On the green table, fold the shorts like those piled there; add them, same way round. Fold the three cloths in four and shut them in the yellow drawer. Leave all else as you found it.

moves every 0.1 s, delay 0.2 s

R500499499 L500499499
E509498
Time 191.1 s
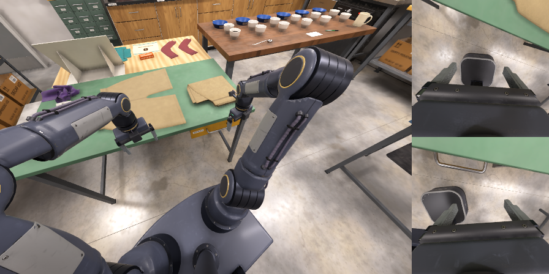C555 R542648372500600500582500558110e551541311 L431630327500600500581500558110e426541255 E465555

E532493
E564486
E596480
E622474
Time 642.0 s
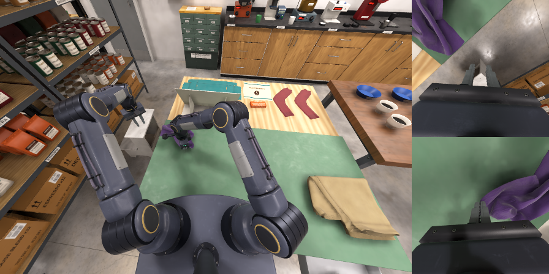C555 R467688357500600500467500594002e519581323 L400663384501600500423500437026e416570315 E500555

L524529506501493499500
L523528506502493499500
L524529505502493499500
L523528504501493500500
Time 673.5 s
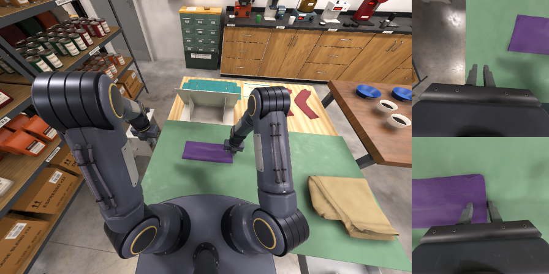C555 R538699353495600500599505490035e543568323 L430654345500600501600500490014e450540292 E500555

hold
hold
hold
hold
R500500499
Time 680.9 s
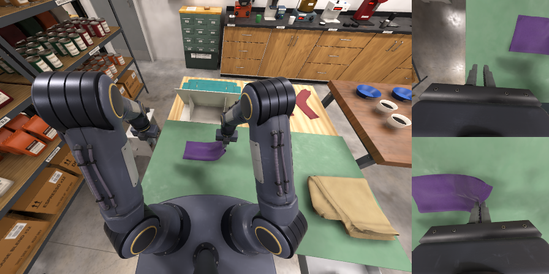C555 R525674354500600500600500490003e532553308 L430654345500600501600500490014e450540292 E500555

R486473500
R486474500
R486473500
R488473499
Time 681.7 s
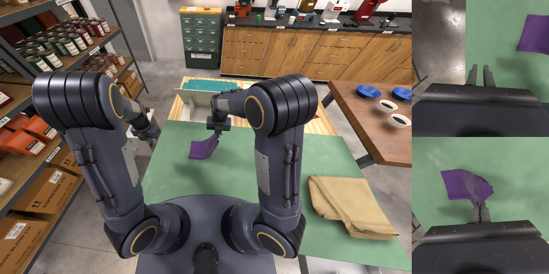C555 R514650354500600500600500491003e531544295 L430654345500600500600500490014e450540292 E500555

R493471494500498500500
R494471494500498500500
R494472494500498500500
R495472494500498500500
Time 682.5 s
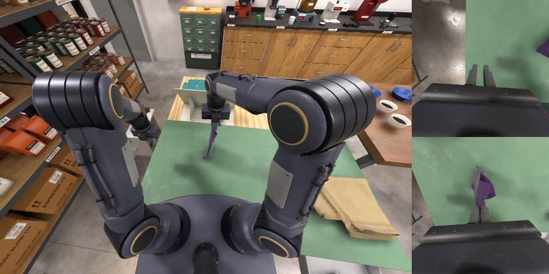C555 R509626348499600500600501498003e537537282 L430654345500600500600500490014e450540292 E500555

R520491476499496499500
R519491477499496499500
R519492477500496500500
R520495477500496500500
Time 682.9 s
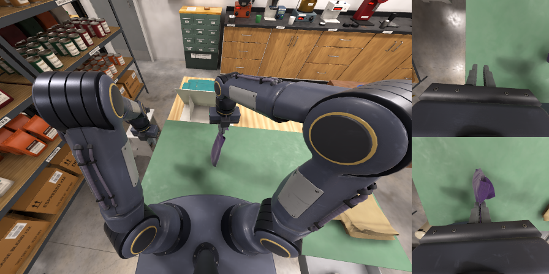C555 R518622337500600500600500505003e548532271 L430654345500600500599500490014e450541293 E500555

R521497478500496500500
R522499478500496500500
R522499479500496500500
R522499478500495499500
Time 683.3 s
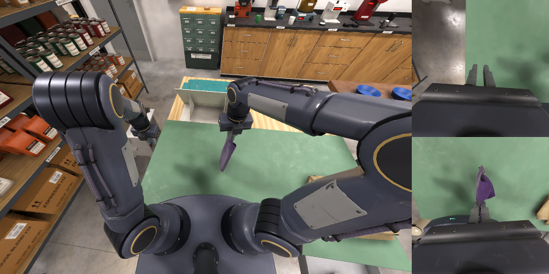C555 R526620329499600500599501511003e558531265 L430654345500600500600500490014e450541293 E500555

R521499478500495499500
R522499478500496500500
R518499482500497500500
R509500490
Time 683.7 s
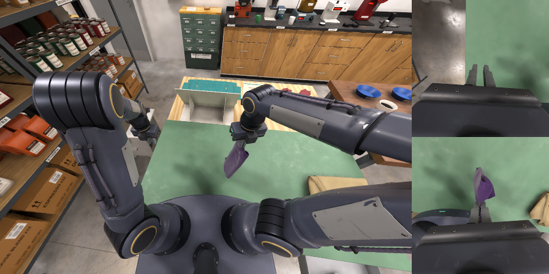C555 R536620319500600500598500518003e571533257 L430654345500600500600500490014e450541293 E500555

R502500497
hold
hold
hold
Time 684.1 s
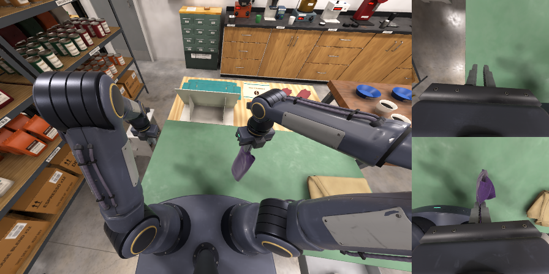C555 R540621316500600500598500520003e578535253 L430654345500600500600500490014e450541293 E500555

hold
hold
B497498500
B492495499
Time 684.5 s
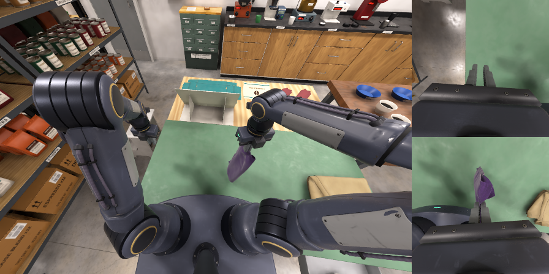C555 R539621316500600500598500520003e578535253 L429654345500600501600500490014e450541293 E500555

B486490498
B479486497
B473482496
B468478495
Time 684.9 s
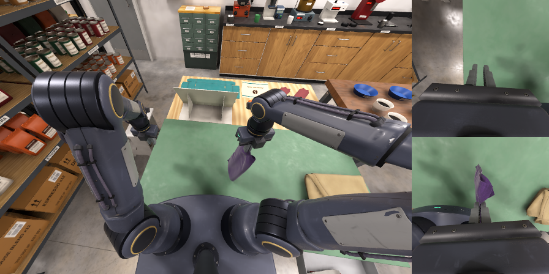C555 R540621316500600500598500519003e578535254 L430654345500600500600500490014e449540293 E500555

B463474494
B458472494
B453469493
B451467492
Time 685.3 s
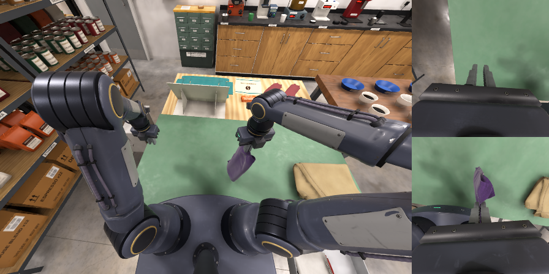C555 R540621316500600500598500520003e577535255 L430654345500600500599500490014e448540294 E500555

B448465492
B446464492
B444462492
B442461491
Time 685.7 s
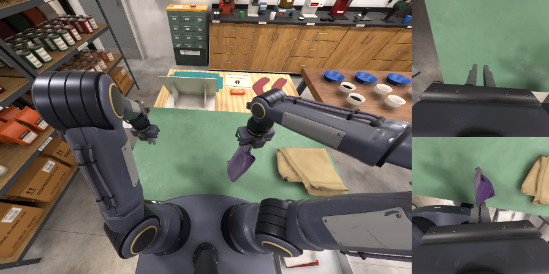C555 R539621316500600500598500520003e576535256 L429654345500600500599500490014e447540295 E500555

B440460491
B442461491
B442461491
B445463492
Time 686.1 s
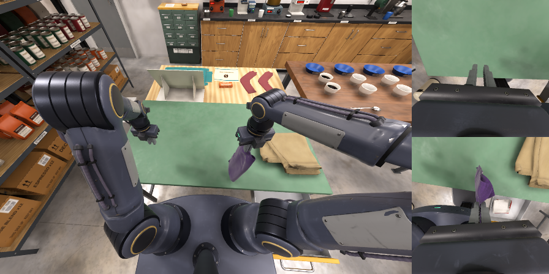C555 R539621316500600500598500520003e576535257 L430654345500600500599500490014e447540296 E500555

B448465492
B449466492
B453468493
B457471494
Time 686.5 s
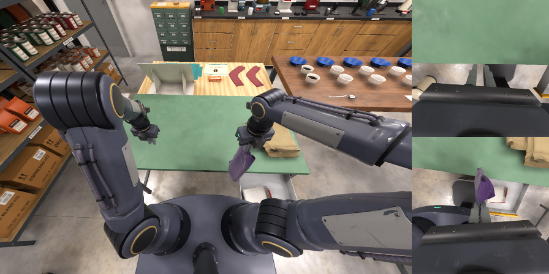C555 R539621316500600500598500520003e578535254 L429654345500600501600500490014e449541293 E500555

B462474494
B467478495
B472481496
B478485497
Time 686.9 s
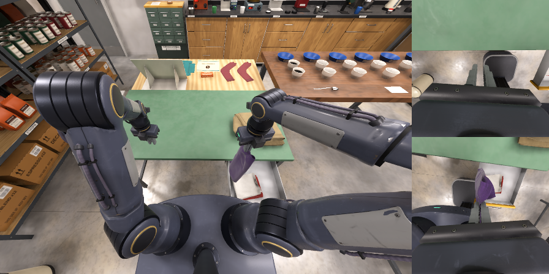C555 R539621316500600500598500520003e578535254 L429654345500600501600500490014e449541293 E500555

B485490498
B491494499
hold
hold
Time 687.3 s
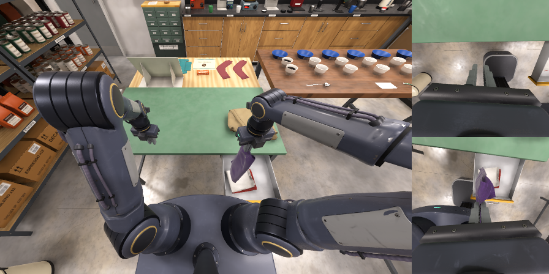C555 R539621316500600500598500520003e578535254 L429654346500600501600500490014e449541294 E500555

hold
hold
hold
hold
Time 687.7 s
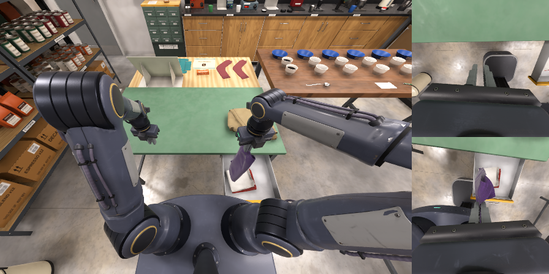C555 R540621316500600500598500520003e578535253 L430654345500600500600500490014e450541293 E500555

hold
hold
hold
hold
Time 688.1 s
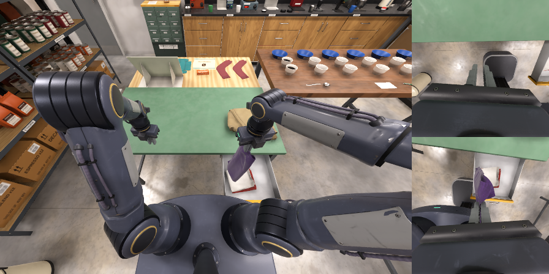C555 R539621316500600500598500520003e578535253 L429654345500600501600500490014e450541293 E500555

hold
hold
hold
hold
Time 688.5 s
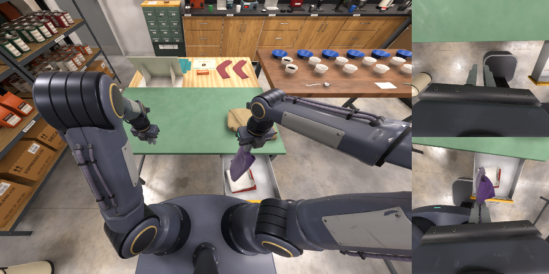C555 R539621316500600500598500520003e578535253 L429654345500600501600500490014e450541293 E500555

hold
hold
hold
hold
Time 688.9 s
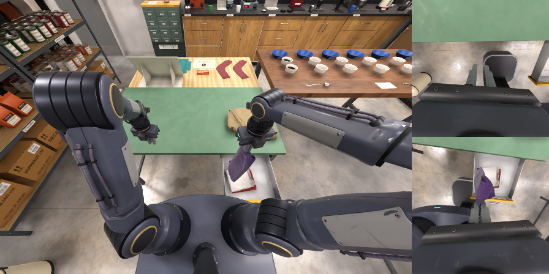C555 R539621316500600500598500520003e578535253 L429654345500600501600500490014e450541293 E500555

hold
hold
hold
hold
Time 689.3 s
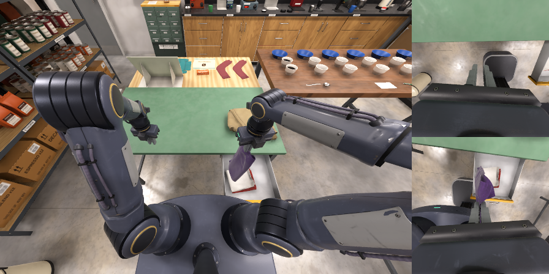C555 R539621316500600500598500520003e578535253 L429654345500600501600500490014e450541293 E500555

hold
hold
hold
hold
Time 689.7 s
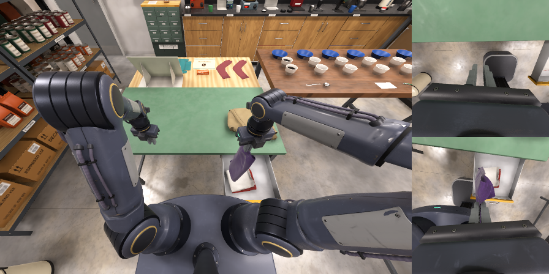C555 R539621316500600500598500520003e578535253 L429654345500600501600500490014e450541293 E500555

hold
hold
hold
hold
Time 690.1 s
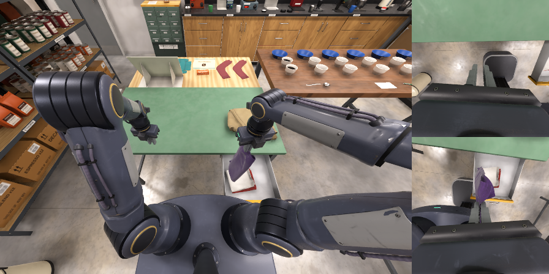C555 R539621316500600500598500520003e578535253 L429654345500600501600500490014e450541293 E500555

hold
hold
hold
hold
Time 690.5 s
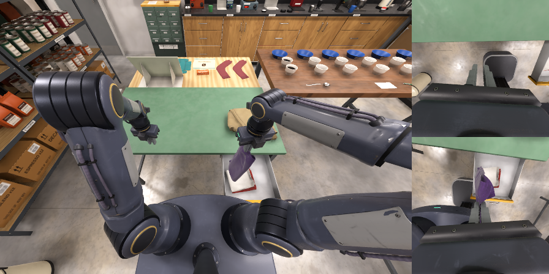C555 R539621316500600500598500520003e578535253 L429654345500600501600500490014e450541293 E500555

R501515498
R503530498
R504536498
R503536497
R503536497
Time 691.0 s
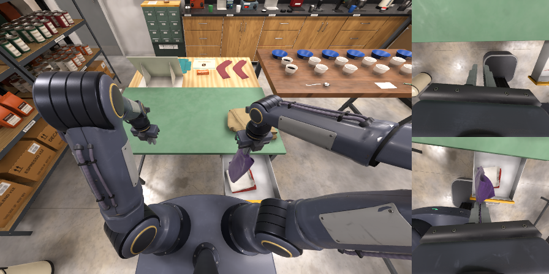C555 R540629316500600500598500520003e573534256 L429654345500600501600500490014e450541293 E500555

R504534498
R506530498500500500500
R507524499
R509519500
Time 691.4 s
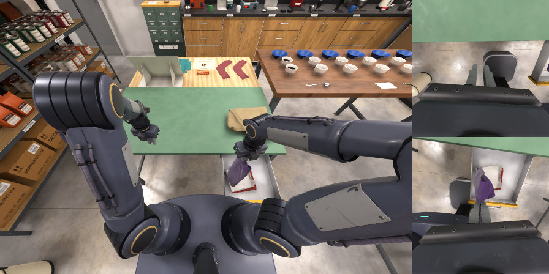C555 R542644315500600500598500519003e566532263 L430654345500600501600500490014e450541293 E500555

R511514500
R513511501
R513511501
R514512501
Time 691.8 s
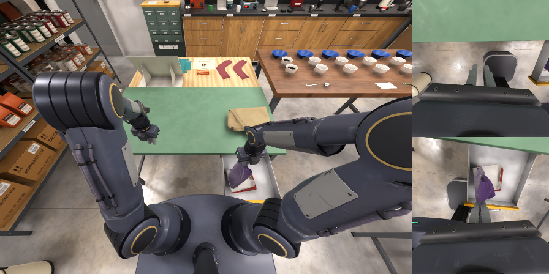C555 R546653316500600500598500519003e561533269 L430654345500600501600500490014e450541293 E500555

R514511502
R515511502
R515511503
R516511503
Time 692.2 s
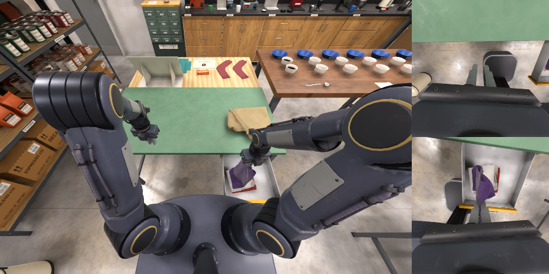C555 R552658317500600500598500519003e560534275 L430654345500600501600500490014e450541293 E500555

R516511502
R515511502
R515511502
R516511502
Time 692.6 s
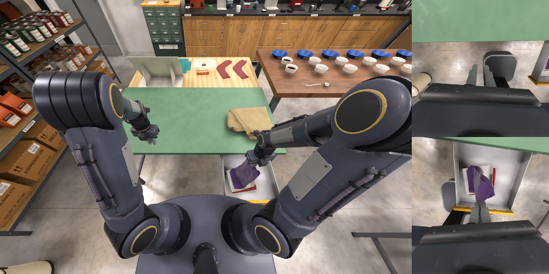C555 R559663318500600500598500519003e561536281 L429654345500600501600500490014e450541293 E500555

R515511502
R515511502
R515511503
R515511502
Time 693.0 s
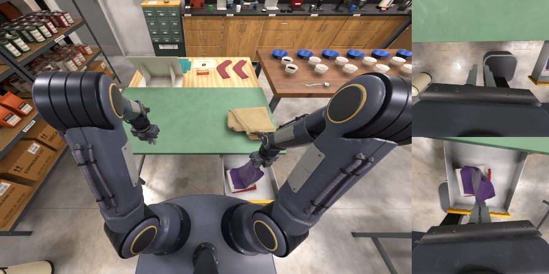C555 R565669320500600500598500519003e563539287 L429654345500600501600500490014e450540293 E500555

R515512502500500500500
R515512503
R515511503
R515511502
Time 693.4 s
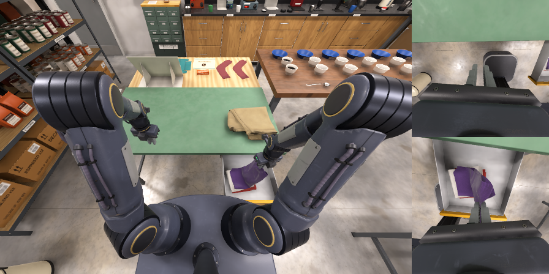C555 R573675321500600500598500519003e568543294 L429654345500600501600500490014e450540293 E500555

R515512502
R514512502
R514512502
R514512502
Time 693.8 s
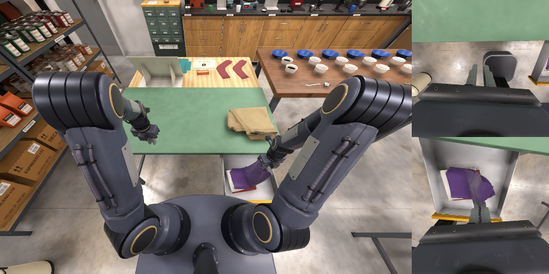C555 R579679323500600500598500519003e572547298 L429654345500600501600500490014e449540293 E500555

R515512503
R514512503
R513511502
R508507501
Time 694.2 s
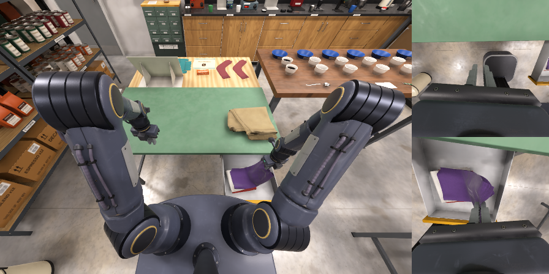C555 R586686324500600500598500519003e579553303 L429654345500600501600500490014e449540292 E500555

hold
hold
hold
hold
